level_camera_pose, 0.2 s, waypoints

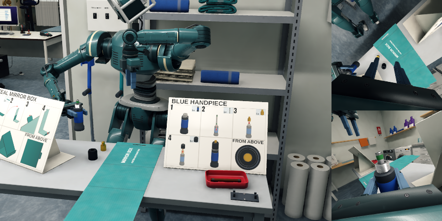R -393 597 1702, 65 0 -76, -76 0 -65, 42. L -147 434 1633, 0 100 0, 45 0 -89, 42. Base. Camera 745, 0 32 95, 100 -1 0
R402649676565500424424500435042 L463609658500600500545500411042 B500500500

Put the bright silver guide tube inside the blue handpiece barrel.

R402649675565500424424500435032 B504468544
